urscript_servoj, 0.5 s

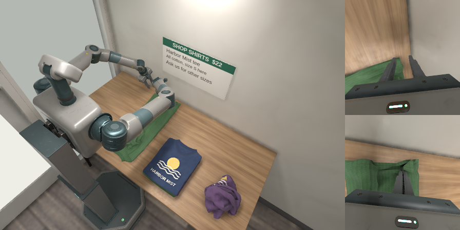R joints 75 3 -108 54 -115 69 -115, 768 -60 49, 28 -24 -93, -7 -97 23, 3. L joints 84 23 -112 70 -100 50 -37, 790 156 110, 31 -9 -95, 95 1 31, 45. Torso joints 887. Base. Camera -194 -705 1319, 53 33 -78, 57 -82 4
servoj([1.3059, 0.0478, -1.8847, 0.9407, -2.0101, 1.2093, -2.0053]) # right
rq_move(249) # right
servoj([1.4650, 0.4061, -1.9496, 1.2204, -1.7368, 0.8689, -0.6376]) # left
rq_move(165) # left
set_torso([0.887])
set_base([0.000, 0.000, 0.0000])

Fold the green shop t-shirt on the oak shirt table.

servoj([1.2877, 0.0385, -1.8890, 0.9055, -2.0147, 1.1881, -2.0191]) # right
rq_move(244) # right
